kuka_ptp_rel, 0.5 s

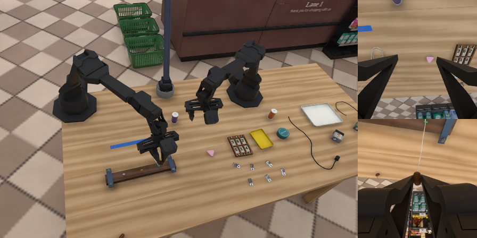R joints 41 30 62 -12 66 28, 520 -119 165, 41 10 -91, -28 96 -2, 12. L joints 54 28 58 -1 96 54, 347 79 182, -1 3 -100, 1 100 3, 66. Camera 950 -243 973, -60 22 -77, 21 97 12

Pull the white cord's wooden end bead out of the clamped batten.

R: PTP_REL {A1 -0.77, A2 -13.09, A3 8.62, A4 -1.66, A5 -13.90, A6 -9.01}
R: GRIP(2.1)
